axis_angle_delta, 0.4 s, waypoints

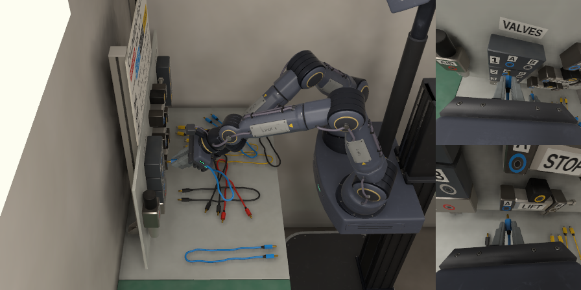R 643 5 136, 73 -16 -66, -2 -97 22, 13. L 652 152 301, 74 -10 -67, -1 -99 14, 12. Base. Camera 554 1254 1466, -2 -71 -71, -100 2 0

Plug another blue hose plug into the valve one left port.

right position: 0.5 0.2 0.5; gripper: 0.0
left position: 0.6 0.0 0.4; gripper: 0.0
base: 0.0 0.0 0.0
